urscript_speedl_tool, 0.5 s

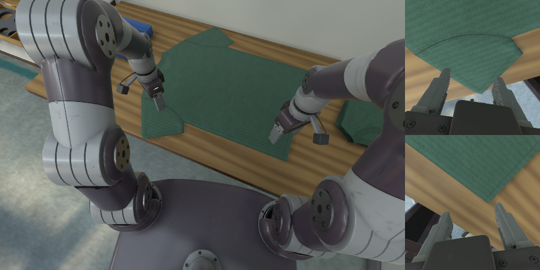R 250 534 286, 0 100 0, 91 0 42, 67. L -169 568 444, 0 100 1, 58 0 -81, 67. Base. Head 8 62. Camera 684, 0 88 47, 100 0 0

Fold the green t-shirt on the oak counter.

speedl(in_tool([-0.018, 0.032, 0.058, 0.01, 0.00, -0.39]), a=5) # right
rq_move(100) # right
speedl(in_tool([-0.069, 0.028, 0.010, 0.00, 0.02, 0.55]), a=5) # left
rq_move(100) # left
set_base([0.000, 0.000, 0.000])
set_head([0.00, 0.00])
